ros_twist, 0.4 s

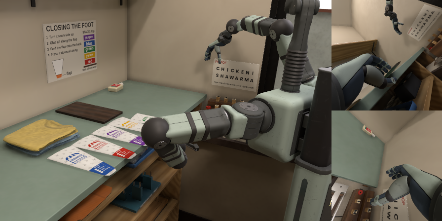R 593 -192 1027, 0 0 -100, 100 0 0, 79, tips 13 -6 104, 18 86 105, 3 86 105, -10 86 102. L 444 174 799, 70 -52 -49, -39 29 -87, 25, tips 13 -21 104, 18 -58 105, 3 -58 106, -11 -58 102. Base. Camera -467 1005 1331, 72 -60 -35, -63 -77 4

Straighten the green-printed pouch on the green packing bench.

right_twist: {linear: {x: 0.000, y: 0.000, z: 0.000}, angular: {x: 0.00, y: 0.00, z: 0.00}}
right_gripper: {position: 0.080}
right_thumb: {thumb_x: 0.000, thumb_y: 0.000, thumb_z: 0.000}
right_index: {index_x: 0.000, index_y: 0.000, index_z: 0.000}
right_middle: {middle_x: 0.000, middle_y: 0.000, middle_z: 0.000}
right_ring: {ring_x: 0.000, ring_y: 0.000, ring_z: 0.000}
left_twist: {linear: {x: 0.015, y: -0.028, z: 0.001}, angular: {x: -0.01, y: -0.03, z: 0.00}}
left_gripper: {position: 0.025}
left_thumb: {thumb_x: 0.000, thumb_y: 0.000, thumb_z: 0.000}
left_index: {index_x: 0.000, index_y: 0.000, index_z: 0.000}
left_middle: {middle_x: 0.000, middle_y: 0.000, middle_z: 0.000}
left_ring: {ring_x: 0.000, ring_y: 0.000, ring_z: 0.000}
cmd_vel: {linear: {x: 0.000, y: 0.000}, angular: {z: 0.000}}
